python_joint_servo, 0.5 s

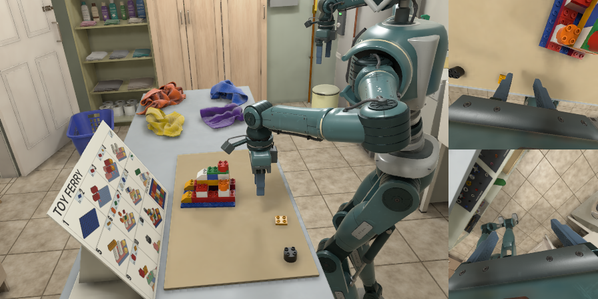R joints -12 118 20 122 -64 81 -142, 346 -333 250, 0 0 -100, 0 -100 0, 110. L joints 88 109 -99 125 -95 80 -131, 258 461 97, 1 -1 -100, 54 -84 1, 44. Torso joints 430. Base. Camera -108 1189 644, 48 -74 -47, -85 -52 -5
right.servo_j([-0.211, 2.052, 0.342, 2.132, -1.117, 1.406, -2.484])
right.gripper.move(0.110)
left.servo_j([1.528, 1.905, -1.723, 2.189, -1.667, 1.391, -2.283])
left.gripper.move(0.044)
torso.move(0.430)
base.move(0.000, 0.000, 0.000)

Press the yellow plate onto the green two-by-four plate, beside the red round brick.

right.servo_j([-0.215, 2.053, 0.341, 2.133, -1.120, 1.403, -2.483])
left.servo_j([1.453, 2.110, -1.873, 2.257, -1.779, 1.216, -2.503])
torso.move(0.431)
